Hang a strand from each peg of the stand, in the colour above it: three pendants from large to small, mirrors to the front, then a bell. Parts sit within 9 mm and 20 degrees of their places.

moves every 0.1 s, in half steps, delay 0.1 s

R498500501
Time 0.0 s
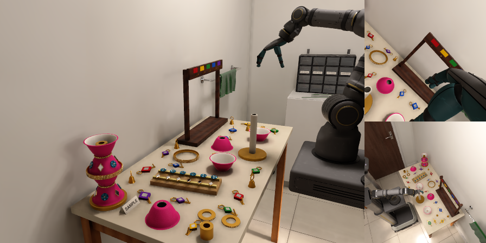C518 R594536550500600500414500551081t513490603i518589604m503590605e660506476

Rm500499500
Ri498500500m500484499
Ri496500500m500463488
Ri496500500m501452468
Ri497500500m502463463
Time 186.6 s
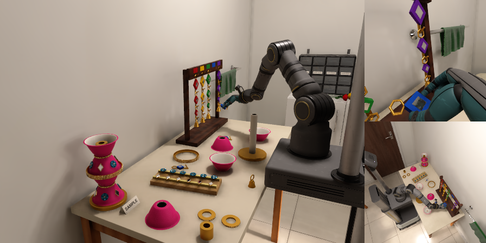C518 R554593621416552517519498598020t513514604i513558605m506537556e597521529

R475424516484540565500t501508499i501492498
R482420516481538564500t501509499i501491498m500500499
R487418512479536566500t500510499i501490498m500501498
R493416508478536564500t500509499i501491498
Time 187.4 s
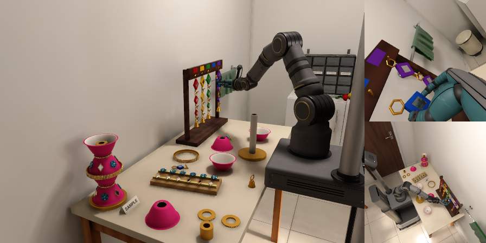C518 R551562625415492553542550576021t513514605i512558606m506538554e600512519

R485446504478520541500t501508499i501492498
R488470504485512524500i501493498
R492486503t501506499i501494499
Rm500500501
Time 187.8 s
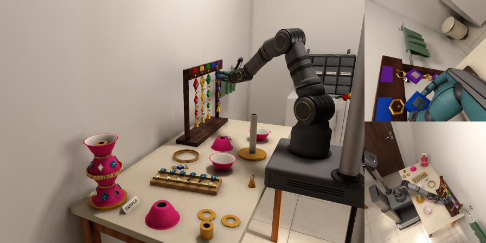C518 R549555626423482561538565566020t513514605i512557605m506537555e600510516

hold
hold
R495508504503502500500
R493514508504504499500
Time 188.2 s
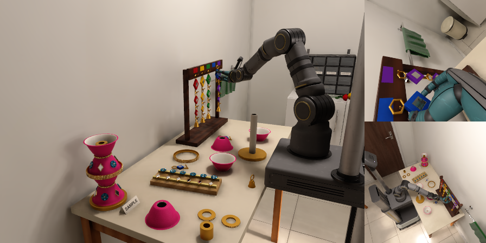C518 R549555626423482562538565566020t513514604i512558606m506537555e599510516

R484518512
R480518513
R480516510501500502500
R488514507
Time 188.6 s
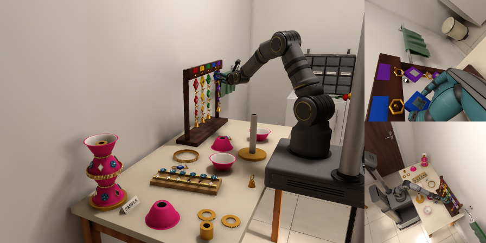C518 R546558628424481563539564566020t513514604i512558606m506537555e596513518

hold
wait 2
R500502500t500505500i501495499
Rt500502500i500498500
Rt500499500i500501500
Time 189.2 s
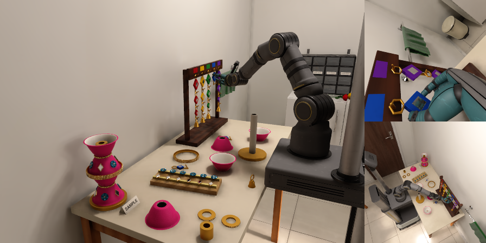C518 R545559629424481562539564567021t513514604i513558606m506537555e596514519

R502500499500500497500t500499500
R512498493500498493500t500498500i500502500
R525500486499496486500t500497500i500503500
R533514478500494473500t500494500i500507500m500500501
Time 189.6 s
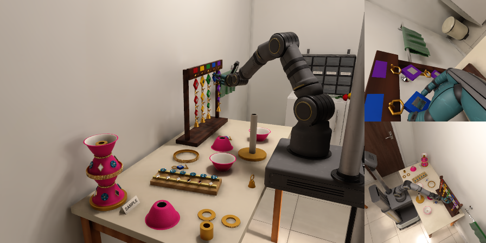C518 R546560628424482562540563567023t513512605i512559606m506537556e596513519

R533534470499490458500t500499500i500505500m500500504
R520552470500484440500t500502500m500500505
R507562470499476426500t500504500m500500505
R497568470500470417500t500504500
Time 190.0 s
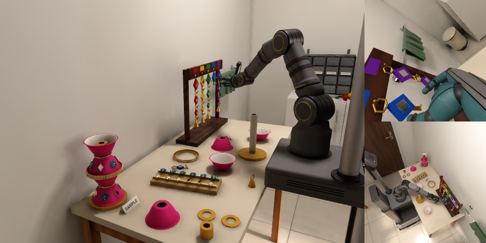C518 R551565624418500558549553569028t513510605i512565606m506537559e598511516

R492570469499468416500
R489574466499466416500
R488574461498464417500
R491574454497460420500m500500501
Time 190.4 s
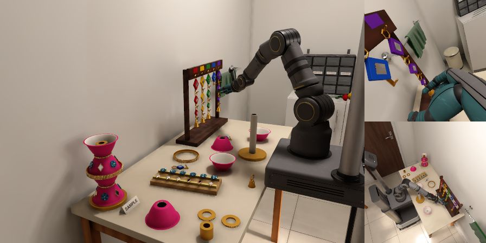C518 R550581617422547540555522581025t513513605i512565606m506537562e592512513

R493574450495460424500
R496574445495460426500
R498576441493460428500
R500576437493460430500
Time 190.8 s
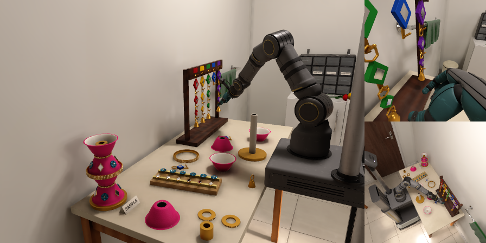C518 R550593608441577524542504591025t513514605i512565606m506537562e587513512

R504576432492458433500
R507578430492458436500
R510580430493460440500
R510576443493466448500
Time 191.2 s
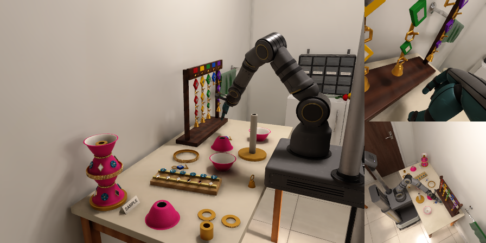C518 R551608596474596509517495598025t513514605i512565606m506537562e580515508

R506566458494472459500
R503544478495482476500
R501520492497492490500
hold
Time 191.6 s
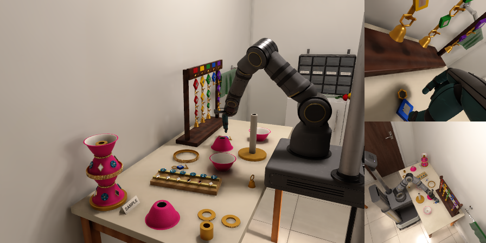C518 R553620587500600503496497600025t513514605i512565606m506537562e572520505

hold
R498524501
R498546501
R498552501
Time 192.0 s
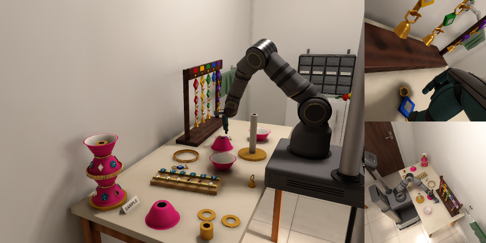C518 R553621587500600503496497600025t513514605i512565606m506537562e572521505

R498540501t499503500i500496500
R498522501t499505500i500494500
R500512500t500505500i500493500
Rt500505500i500493500
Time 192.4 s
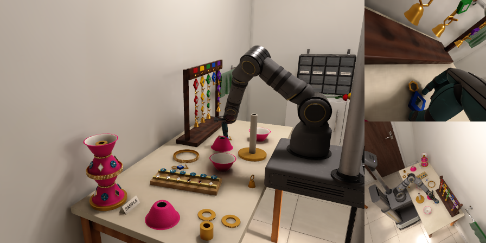C518 R553629587500600503496497600021t512516605i512562606m506537562e567527507

Rt500505500i500493500
Rt500505500i500493500
Rt500501499i500497499
Rt501506499i501494498m500500499
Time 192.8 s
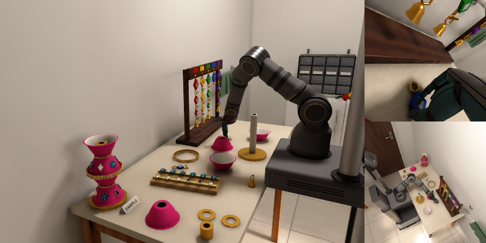C518 R553629587500600503496497600015t512518605i512555606m506537562e567527507

Rt501510498i502490497m500500497
Rt501513497i502489496
R501500502i502489497m500500497
R501486502499500506500m500500497
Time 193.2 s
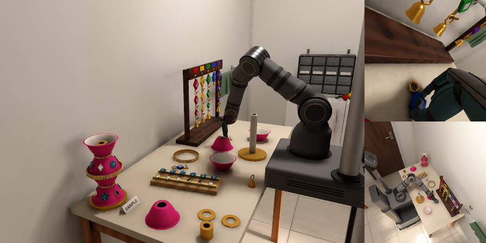C518 R553629587500600503496497600014t513519604i513554605m506537560e567527507

R499472506498498514500
R492462523496496528500m500500497
R485458546500492543500
R486452581509494558500
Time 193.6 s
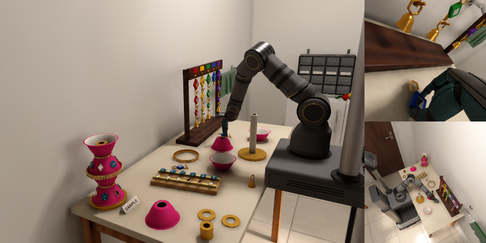C518 R552625589490599501495498600014t513519604i513555606m506537557e572523509

R494442602520496570500m500500498
R506428605531498574500
R515414594539498576500
R519402576546500575500m500501498
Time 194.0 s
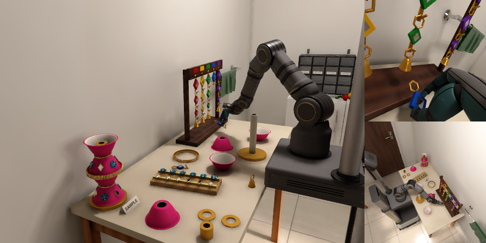C518 R550612608447583515497480598014t513519604i513555606m506537554e588521525

R520398563551502574500
R517396552557504572500
R512396546558504571500
R507396540556506565500
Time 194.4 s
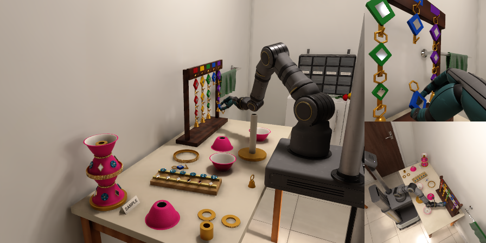C518 R552595618421550535510455589014t513519604i513555606m506538553e591524529

R499400536553508560500
R488418531544508549500
R480442527536508538500
R483468518522504523500
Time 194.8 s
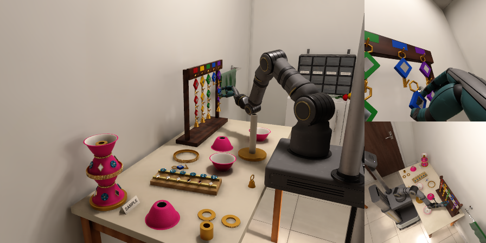C518 R551576625412505548534437570014t513519604i513555606m506538553e592533536

R490486507511502512500
hold
hold
hold
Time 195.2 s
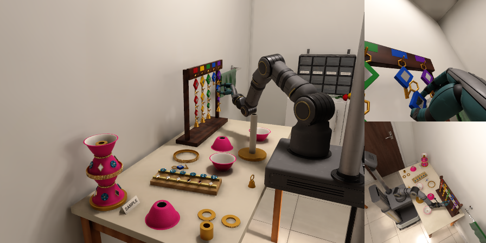C518 R550574626413498548538435566014t513519604i513555606m506538553e592535538

hold
R491502502500500503500t502511498
R484504505498502504500
R474510509498502504500
R472516513
R477518512
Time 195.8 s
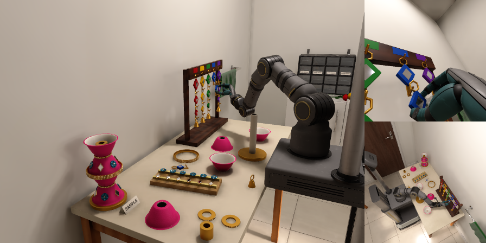C518 R547575627413497549540437567014t513519604i513554606m506538553e590538538

R486516508
R494508505
hold
hold
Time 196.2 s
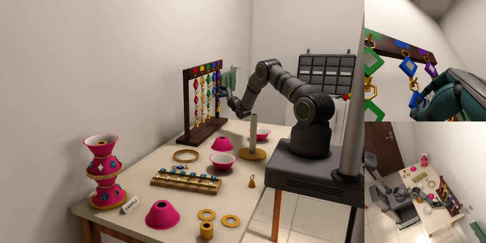C518 R545577629413497549540437567014t513519604i513554606m506538553e589540539

hold
R500500500t501509498i501491497
Rt500503499i500497499
R500502500t500499500i500501500
R502500499t500499500i500501500
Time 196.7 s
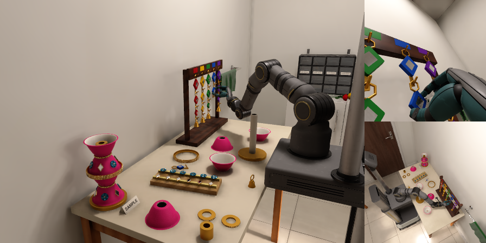C518 R545578629413497549540437567016t513518604i513555605m506538553e589540539

R512498493494498499500t500498500i500502500
R524498482488494497500t500498500i500502500
R527502460474490492500t500495500i500507500m500500501e510440470
R518510437460486487500t500498500i500504500m500499504
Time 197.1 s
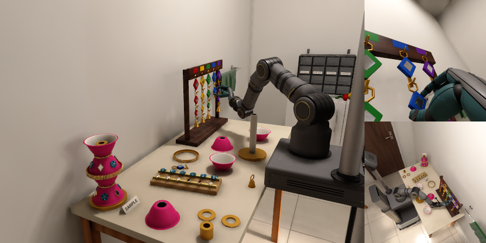C518 R547578627412500548538439570019t513516604i513558606m506538553e590538539

R493520410443482480500t500501500m500500505
R470532393429480476500m499500505
R451540382420482470500m499500505
R443546378418486467500
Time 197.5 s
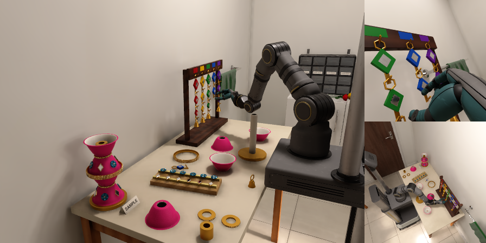C518 R544584608409529531522470593020t513516604i513561606m505538559e593519524

R438548377420490463500m500499503
R434550375421494462500
R431550374424498459500
R433550373429502456500m500500501
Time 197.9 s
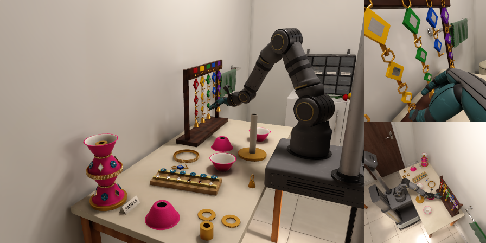C518 R533593585418557506516513598020t513517604i513561606m505536562e596509511

R431550372434504452500
R431550372439508448500
R430550370446510445500e448516494
R429548368453512440500
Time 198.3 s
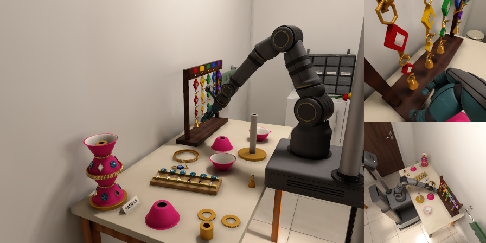C518 R523602565435575486526540588020t513517604i513561606m505536562e594508507

R431546367463516438500
R431544364476516435500
R431542362492518436500
R433538360508518437500
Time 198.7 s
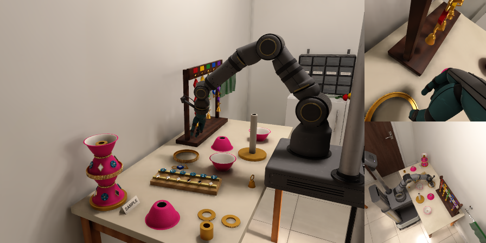C518 R511610541464589473550543575020t513517604i513561606m505536562e580514506

R433534358524520442500
R437532360536520451500
R446532378538516464500
R462532409534512475500
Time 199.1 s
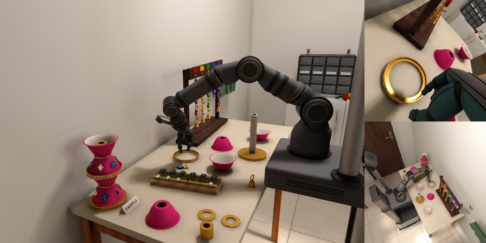C518 R500617516494599489569512572020t513517604i513561606m505536562e559531495

R479522448520508487500
R492510479
hold
R501498502500500500500
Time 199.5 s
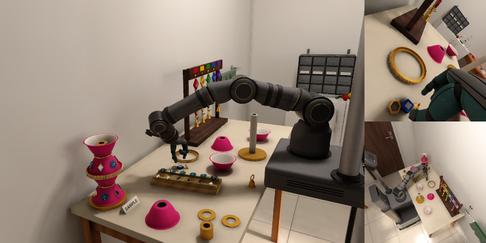C518 R496621507502600502572497569020t513517604i513561606m505536562e551547485

hold
hold
R500522503
R498544504
R498552504
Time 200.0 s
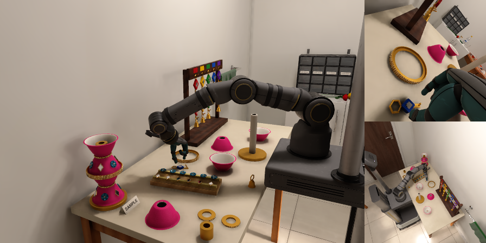C518 R496622507502600502572497569020t513517604i513561606m505536562e551547485

R500540503t500502500i500497500
R500522503t500505500i500495500
R501510502i500495500
Rt499504500i499494500
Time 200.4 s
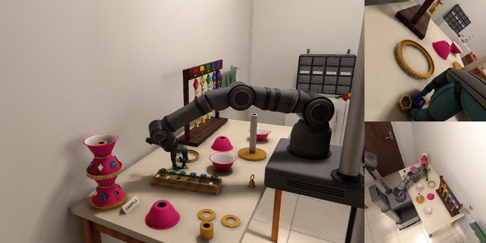C518 R496629507502600502572497569015t513520604i513557606m505536562e550553485

Rt500504500i500494500
Rt499504500i500494500
Rt500505500i501494500
Rt499501500i500498500
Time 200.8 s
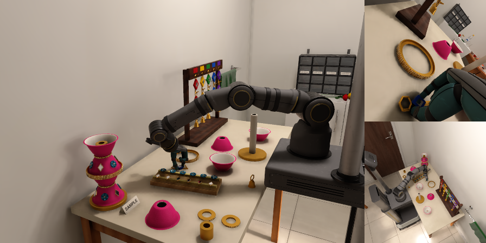C518 R496629507502600502572497569010t513522605i513552606m505537562e550553485

Rt500505499i501494498m500500499
Rt500509497i501490496m500500497
R501498502500502500500t501512497i502489496
R501486502498504504500m500500497
R505470506494508509500t501513497i502490497m500500497
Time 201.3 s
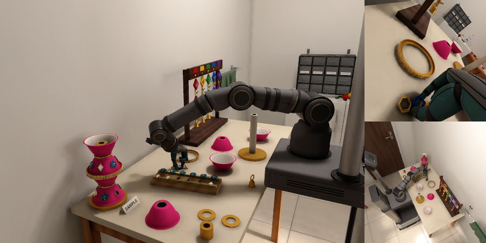C518 R496629507502600502572497569009t513522604i513550605m505537560e550553485

R517454522488516521500e527416532
R535444546484526529500m500500497
R556442578485530536500
R574446602489532538500
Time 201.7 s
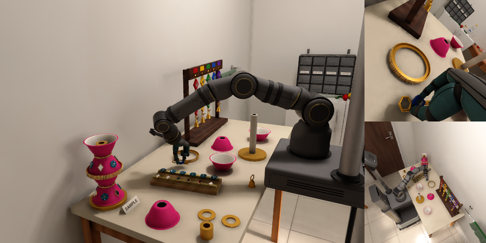C518 R498623511491600497578509562008t513523605i514551606m505537557e554541490

R583454618494532542500i501488496m500500498
R585460624498532541500
R585466626504530542500
R582468626510528543500t501511497i502489496m500501498
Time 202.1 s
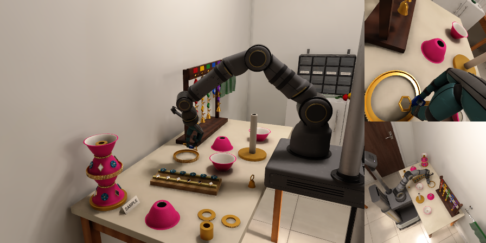C518 R512613532463593497583535544008t513523605i513551606m505537555e573517499

R579470628515526544500
R574472629520524543500
R570472630524520542500
R565472631527516542500
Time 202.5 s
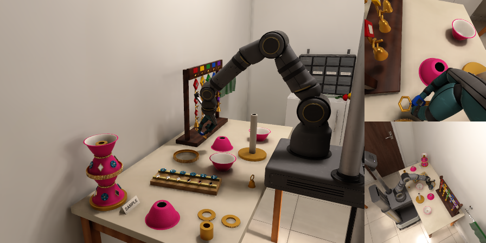C518 R525608556440579512577553535009t513523605i513550605m505538553e585510501

R561470632530514543500
R559468633531512542500
R558468634534510539500
R556466635536508538500
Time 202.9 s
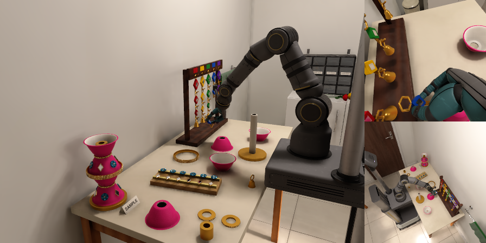C518 R534603576426561528567564538009t513523605i513551605m505538553e589509504

R553466635537508540500
R552466636537506540500e518524564
R547466637539504538500
R542468633538504537500
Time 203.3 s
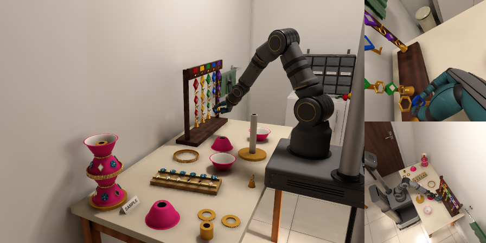C518 R544596601416534543553568550009t513523605i513551605m505538553e593511513

R530478620534504532500
R518488597529502526500
R504496559518502517500
R500498527509500508500
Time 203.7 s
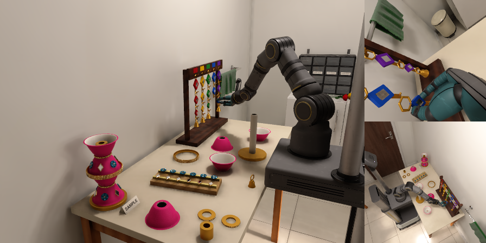C518 R550590622413507548541566563009t513523605i513551605m505538553e594519525

hold
hold
hold
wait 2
R492506506502500503500
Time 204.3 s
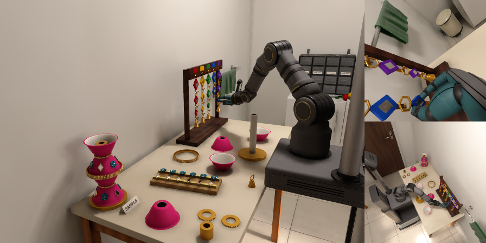C518 R550590626413502549538565566009t513523605i513551605m505538553e594521528

R486512511504500505500
R476518515
R474520515
R478518511
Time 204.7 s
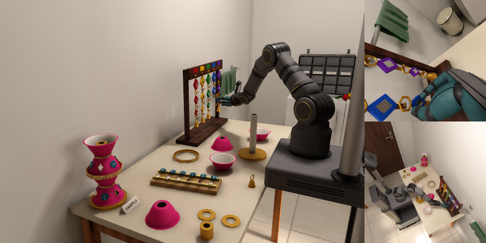C518 R547592628413500549537564567009t513523605i513551605m505538553e592525530

R485514506
R492508503
hold
hold
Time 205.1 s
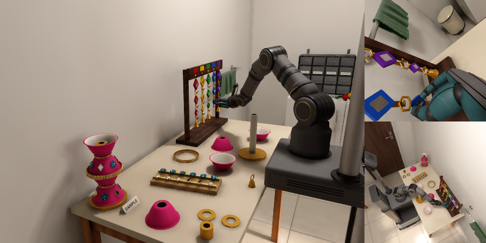C518 R545594629413499549537564567009t513523605i513551605m505538553e591527531

hold
R500500500t502509498i501492498
R500502500t500503499i500497499
Rt500499500i500501500
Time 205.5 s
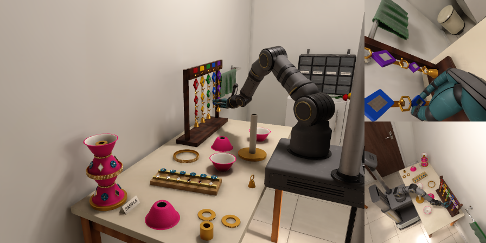C518 R545595629413500549537564567009t514523605i513551606m505538553e591527531

R502500499t499498500i500501500
R512498493501500494500t500498500i500502500
R526494485502500486500t500498500i500502500
R548486471501498472500t500495500i500507500m500500501
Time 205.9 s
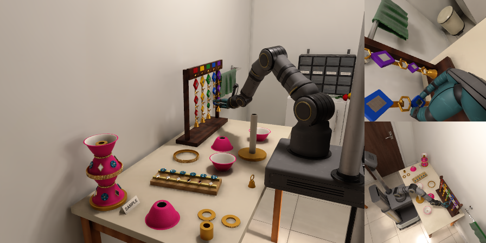C518 R546595628413501549538564567012t513520605i513553606m505538553e591527531

R560474457502498456500t500499500i500504500m500501503
R565460436500496440500t500496500i500507500m500499506
R556452418496492428500t500499500m500500505
R544448402491484422500m500499506
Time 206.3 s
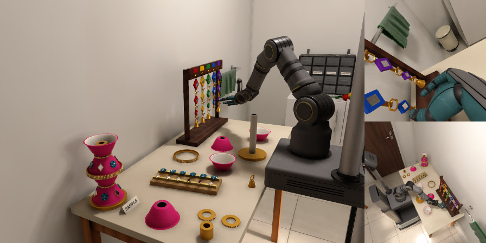C518 R558590618417530547555547569019t513517605i513560606m505537558e593514519

R534450395486478421500
R521456392481472422500m500499503
R514460392476468425500
R509466391472460429500
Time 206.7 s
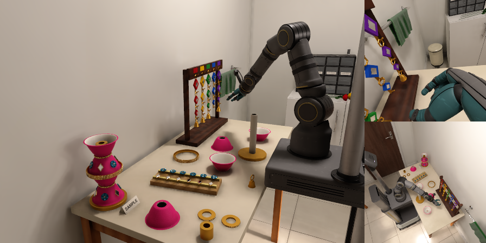C518 R563583599434569531562526574020t513517605i513562606m505537562e601504501

R504470392468454434500
R498478391464446439500
R493482390461440444500
R491486392458436451500
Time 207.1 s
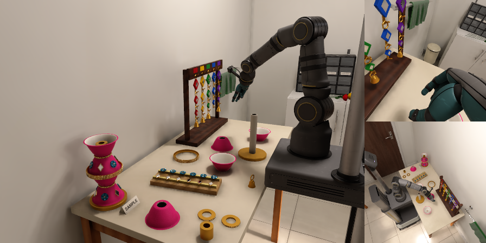C518 R565580579461592499547521586020t513517605i513562606m505536562e609501493

R490490393456432458500
R488496394455428464500
R485500394454424469500
R484502395455422476500
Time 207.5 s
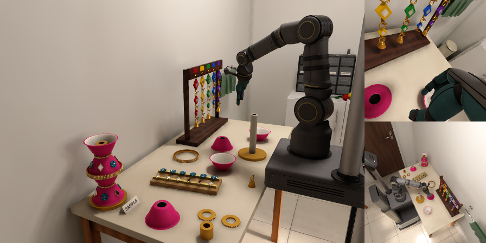C518 R564579561488594468520534592020t513517605i513562606m505536562e610501491

R484506395454420482500
R483510393455420486500
R481514394456418491500
R481516394455418496500
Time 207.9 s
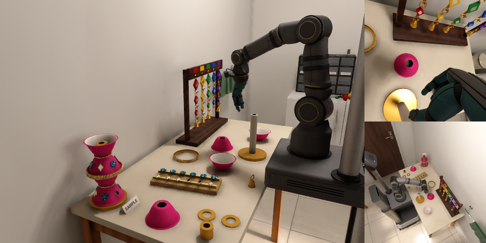C518 R563580542519582447482556581020t513517605i513562606m505536562e609501490

R479518396456418501500
R480522397455418504500
R480526397456418508500
R482528399456420511500
